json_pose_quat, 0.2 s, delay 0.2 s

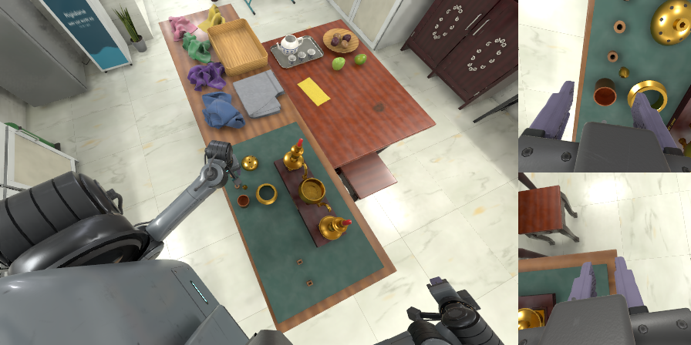R 509 -403 316, 54 -17 -82, -29 -96 0, 26. L 312 335 206, 0 0 -100, 94 -34 0, 72. Base. Camera 199 40 978, 25 26 -93, 72 -70 0
{"right": {"position": [0.509, -0.403, 0.316], "rotation": [0.044, 0.944, -0.142, 0.294], "gripper": 0.026}, "left": {"position": [0.312, 0.335, 0.206], "rotation": [0.001, 0.818, 0.575, -0.001], "gripper": 0.072}, "base": [0.000, 0.000, 0.000]}

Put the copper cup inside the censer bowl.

{"left": {"position": [0.308, 0.314, 0.179], "rotation": [0.000, 0.865, 0.502, -0.002]}}
